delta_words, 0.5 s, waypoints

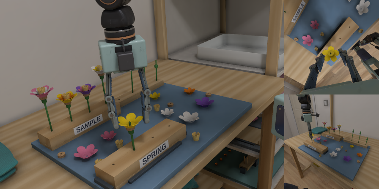R -60 317 609, 0 100 -1, 98 0 20, 59. Base. Camera 470, -4 40 92, 99 10 0

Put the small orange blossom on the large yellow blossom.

R right 0 open 9 B500500500
